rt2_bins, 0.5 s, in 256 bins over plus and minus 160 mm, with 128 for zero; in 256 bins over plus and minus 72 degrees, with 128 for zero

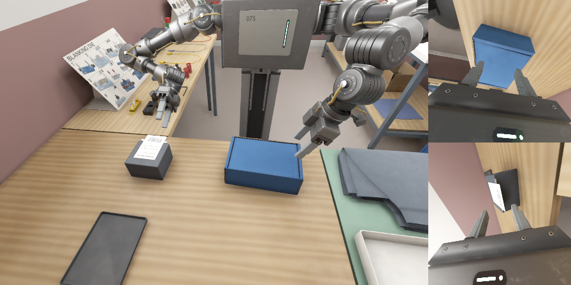R 488 -354 106, 93 0 -37, -37 0 -93, 50. L 590 120 143, -3 -37 -93, 100 -3 -2, 67. Base. Camera 1053 -21 578, -70 -17 -69, -19 98 -5

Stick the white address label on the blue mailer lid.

0 127 127 128 128 128 128 139 128 128 128 128 128 128 101 128 128 128
